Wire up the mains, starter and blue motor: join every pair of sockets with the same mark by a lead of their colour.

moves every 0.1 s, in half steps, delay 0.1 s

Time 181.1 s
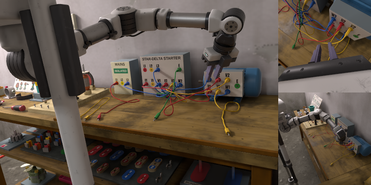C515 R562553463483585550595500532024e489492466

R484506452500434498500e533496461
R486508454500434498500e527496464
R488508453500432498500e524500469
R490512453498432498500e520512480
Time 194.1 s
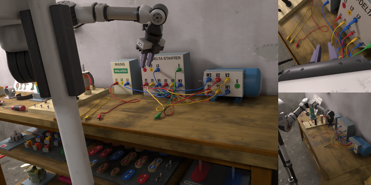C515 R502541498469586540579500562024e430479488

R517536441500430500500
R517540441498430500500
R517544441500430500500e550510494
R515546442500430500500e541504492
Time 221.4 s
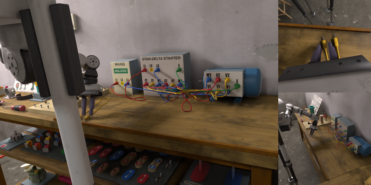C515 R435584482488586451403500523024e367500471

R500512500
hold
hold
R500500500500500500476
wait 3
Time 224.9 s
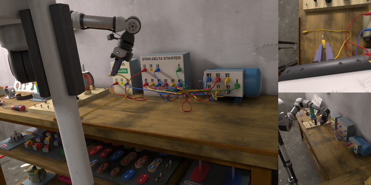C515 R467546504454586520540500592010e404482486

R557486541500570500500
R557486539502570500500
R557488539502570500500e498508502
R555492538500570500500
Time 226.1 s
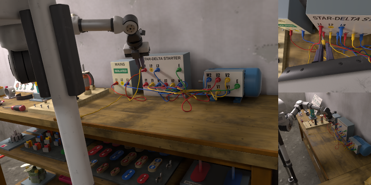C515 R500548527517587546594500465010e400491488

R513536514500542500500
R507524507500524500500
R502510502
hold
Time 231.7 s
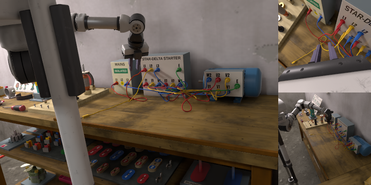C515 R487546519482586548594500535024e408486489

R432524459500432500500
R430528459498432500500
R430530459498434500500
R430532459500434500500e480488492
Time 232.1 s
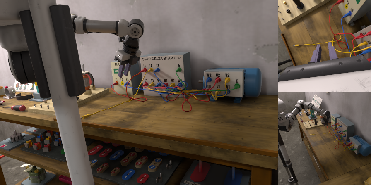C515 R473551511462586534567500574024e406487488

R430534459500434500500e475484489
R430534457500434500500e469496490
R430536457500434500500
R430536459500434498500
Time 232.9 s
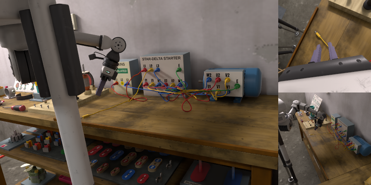C515 R443567493451586487474500597024e387491483

R442542465500444500500
R454536473500454500500
R465530479500464500500
R483518487500480498500
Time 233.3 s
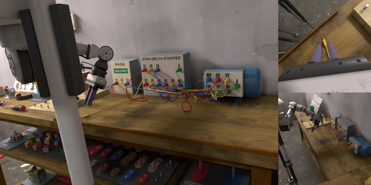C515 R434574487458586473446500584024e378494478

R493506495
R500500500500500500500
hold
R500502500
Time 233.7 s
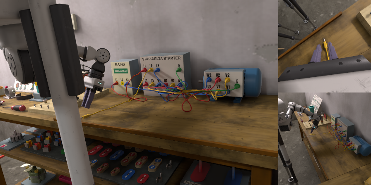C515 R433576486460587470441500581024e375495477

R500514500
R502526500500498500500
R502532500
R500532500500498500500
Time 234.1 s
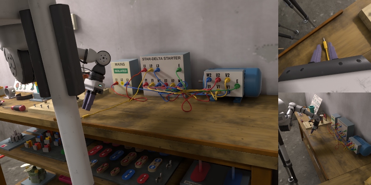C515 R433579486460587470440500580024e376496477

R500530500
R500524500
R500518500
R500512500
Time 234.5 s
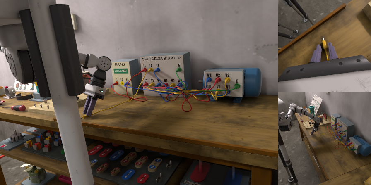C515 R433585486460586470440500580024e376500478

hold
R500502500
R500500500500500500476
hold
hold
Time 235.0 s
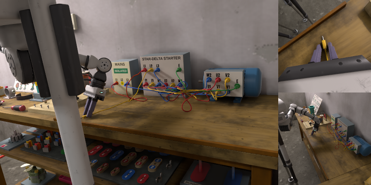C515 R433586486460587470440500580024e376501479

hold
hold
hold
R500498500
R500484500500506500500
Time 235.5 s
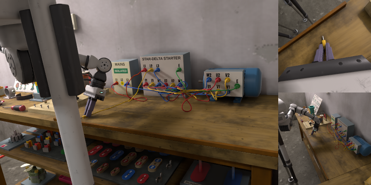C515 R433586486460587470440500580010e376501479

R500468500500512500500
R500460500500520500500
R500462500500526500500
R500464500500530500500
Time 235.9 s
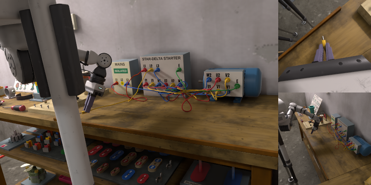C515 R433579486457587475451500587010e377496478

R500468502500528500500
R500480500500518500500
hold
hold
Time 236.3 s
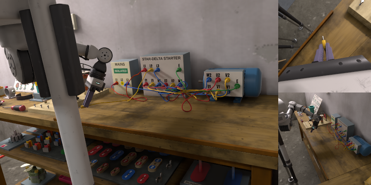C515 R433575486454587482463500593010e377493477

hold
R505488513500516500500
R512474528500532500500
R517466541500546500500
R520468549500554500500e520486508
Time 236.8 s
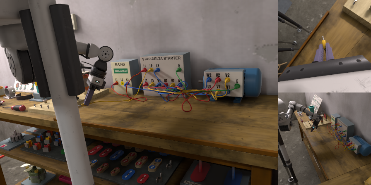C515 R434572489452587486473500596010e379491478

R522470557500560500500
R525472562500564500500
R526476566500566500500
R526478568500566500500
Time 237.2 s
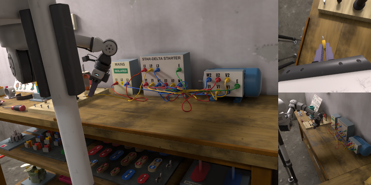C515 R439565501451587509519500598010e383487479

R526480568500566500500
R526482568502566500500
R527486570502566500500
R527488570500566500500
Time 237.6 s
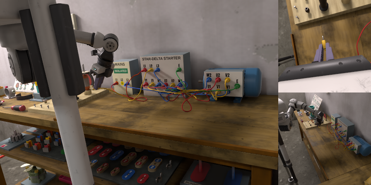C515 R444562514459587528557500582010e383485479

R527490572500566500500
R527492570500566500500
R526494568500566500500
R526498568500566500500e476522493
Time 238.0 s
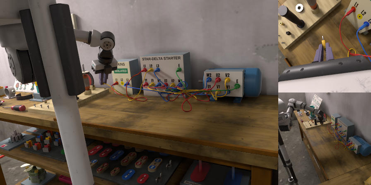C515 R449560528476587543588500548010e380484477

R526504566500566500500
R525508562500566500500
R524516558500566500500
R523522554500564500500
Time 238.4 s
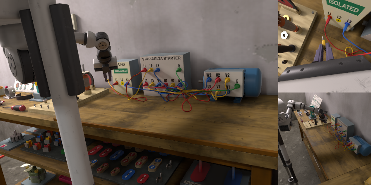C515 R455560541498587549600500503010e376489476

R520532549498560500500
R516538540500556500500
R512544526500546500500
R507542515500534500500
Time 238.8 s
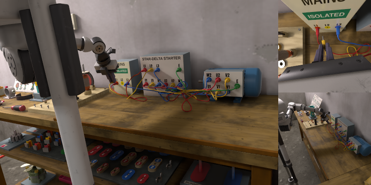C515 R460566552519587545592500462010e374497477

R506526507500520500500
hold
hold
hold
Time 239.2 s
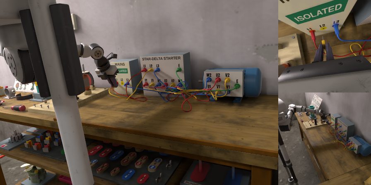C515 R461572554526587542585500447010e374502477

R511498506
R520496510502500500500
R523496514
R517496513
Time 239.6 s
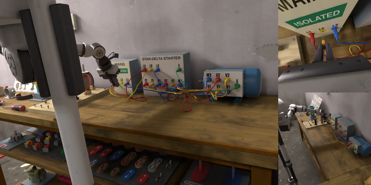C515 R464571555526587542585501447010e376502479

R510498510
R508500509
R508500509500500498500
R508500511
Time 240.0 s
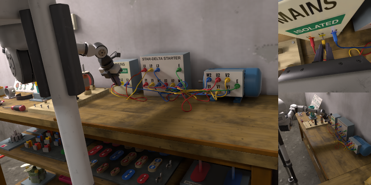C515 R466571557526587542585500447010e378502480

R507500515
R509500516502500500500
R512502518
R513502522
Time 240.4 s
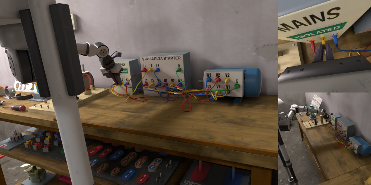C515 R467571559526587542585500447010e380503481

R515502523504500497500
R515504523
hold
hold
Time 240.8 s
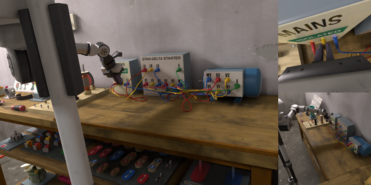C515 R467571560526587542585500447010e382504482

R509502516
R504502507504500499500
hold
R506502507
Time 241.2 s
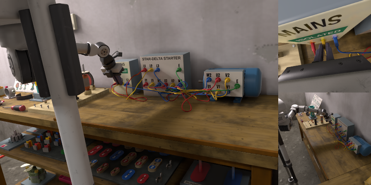C515 R467571560526587542585500447010e381503482

R506502507502500498500
hold
R506502507502500498514
hold
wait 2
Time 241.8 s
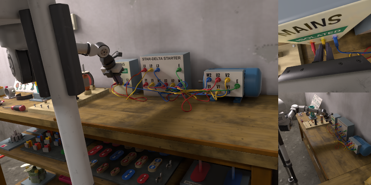C515 R468571561527586543585500447022e382503482

R498496498
R492480489
R485464478
R476444462
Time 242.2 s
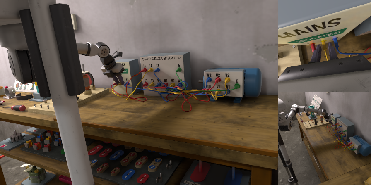C515 R468570561527586543585500447024e381503482

R469434449e455464462
R463432438
R457438431
R454444426
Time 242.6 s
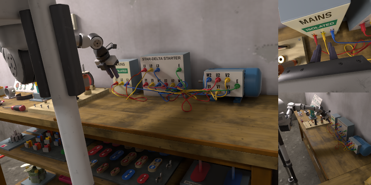C515 R460556549527586543585500447024e369493471

R451450422
R451452420
R451454420
R454454424
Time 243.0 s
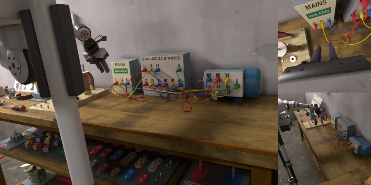C515 R451545533527586543585500447024e358486457

R457456431
R466462446
R475472460e474512462
R488484480
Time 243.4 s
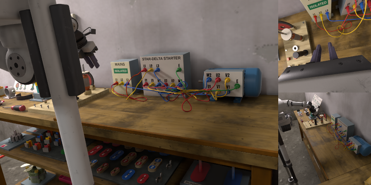C515 R443537520526586543585500447024e351484444

hold
R500500500
hold
hold
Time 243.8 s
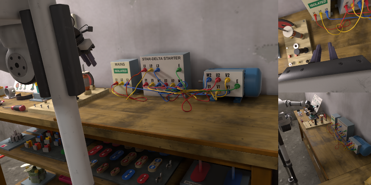C515 R442536519526586543585500447024e350485444

hold
hold
hold
hold
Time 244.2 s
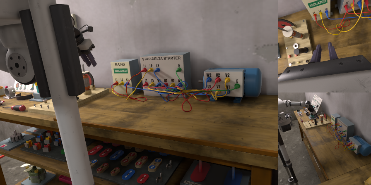C515 R442536519526586543585500447024e350485444

hold
hold
hold
hold
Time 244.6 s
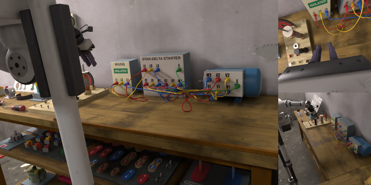C515 R442536519526586543585500447024e350485444

done
